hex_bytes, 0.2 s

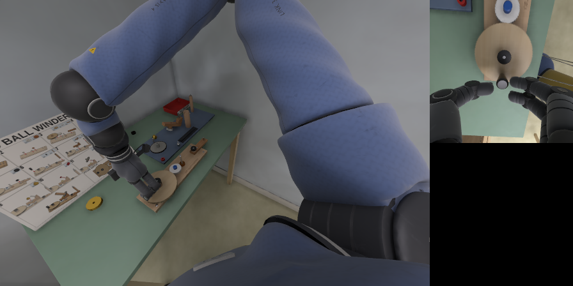R -259 480 250, -1 100 -3, 86 -1 -51, 27, tips 0 -25 158, 15 24 160, -15 24 160. Base. Camera 577, 0 70 71, 100 0 0

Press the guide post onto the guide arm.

84D7D261D800800800D26800800800800800800800800800800800800
